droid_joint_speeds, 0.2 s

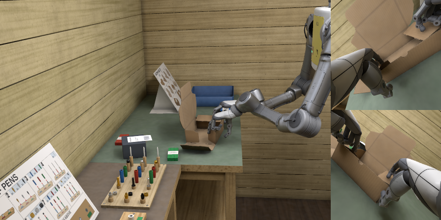R joints 0 27 -40 99 -39 -31 67, 571 -164 60, 50 10 -86, 84 17 51, 28, tips 15 20 122, 16 81 124, 7 47 80, -11 43 71. L joints 19 17 -57 97 -17 -64 62, 574 20 51, 20 -3 -98, -97 15 -21, 43, tips 13 -12 129, 16 -97 136, 7 -47 80, -11 -43 71. Torso joints 914. Base. Camera 500 1900 720, 17 -95 -27, -99 -16 -5

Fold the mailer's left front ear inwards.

[0.00, 0.00, 0.00, 0.01, 0.00, -0.01, 0.00, 0.87, 0.000, 0.000, 0.000, 0.000, 0.000, 0.000, 0.000, 0.000, 0.000, 0.000, 0.000, 0.000, 0.00, -0.04, -0.01, -0.04, -0.03, 0.00, 0.01, 0.62, 0.004, -0.014, -0.016, 0.000, 0.000, 0.000, 0.000, 0.000, 0.000, 0.000, 0.000, 0.000, 0.000, 0.000, 0.000, 0.00]
